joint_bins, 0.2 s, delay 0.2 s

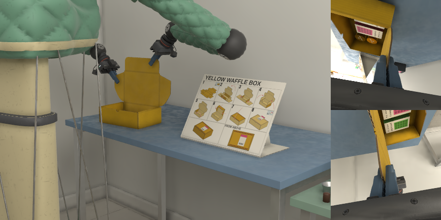R joints 48 39 -63 108 78 -62 -27, 704 -4 293, 3 64 -77, -99 10 4, 2. L joints 68 54 -99 94 125 -47 -81, 723 225 187, -10 -70 -71, 99 -10 -4, 2. Torso joints 931. Base. Camera -1231 -1297 509, 83 52 -19, 53 -85 -1

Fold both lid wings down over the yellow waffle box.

124 133 125 142 98 138 133 0 127 132 128 134 124 138 131 0 128 128 128 128
